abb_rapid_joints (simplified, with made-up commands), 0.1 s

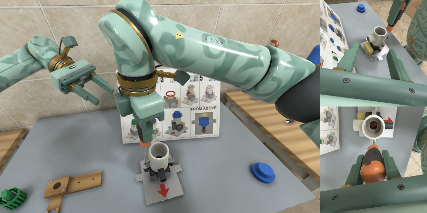R joints 110 -2 -75 91 -130 132 101, 405 79 235, 0 0 -100, -80 -60 0, 33. L joints 93 58 -69 84 -69 106 -108, 503 224 262, -23 -85 -46, -97 26 0, 54. Torso joints 240. Base. Head 8 39. Camera 194 12 485, 77 10 -63, 13 -99 0
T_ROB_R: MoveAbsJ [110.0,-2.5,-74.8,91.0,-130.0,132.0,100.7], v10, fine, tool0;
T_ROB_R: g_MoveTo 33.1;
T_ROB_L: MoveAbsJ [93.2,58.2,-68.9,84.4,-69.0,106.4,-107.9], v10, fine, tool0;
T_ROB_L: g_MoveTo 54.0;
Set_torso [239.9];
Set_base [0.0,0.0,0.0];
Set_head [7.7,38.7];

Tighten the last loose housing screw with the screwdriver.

T_ROB_R: MoveAbsJ [112.8,-1.6,-77.8,90.4,-123.6,126.4,75.3], v150, fine, tool0;
T_ROB_R: g_MoveTo 23.3;
